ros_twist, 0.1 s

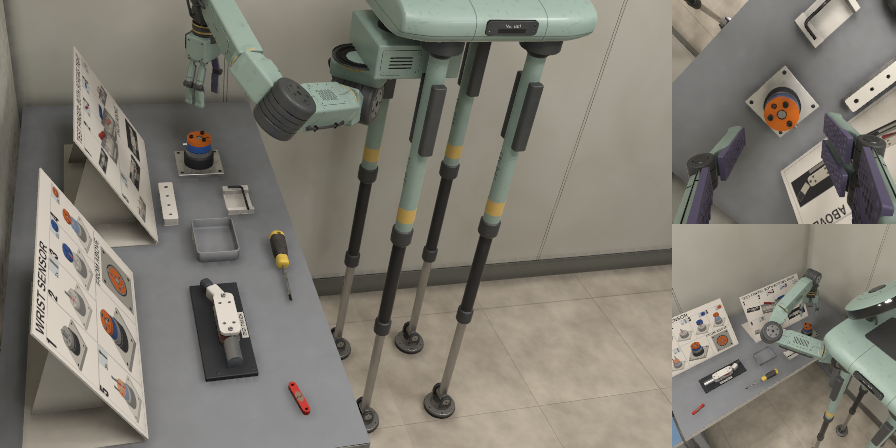R 563 -77 208, 0 0 -100, 67 74 0, 70. Base. Camera 815 1570 1075, -28 -76 -59, -96 27 11

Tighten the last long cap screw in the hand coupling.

finished: true
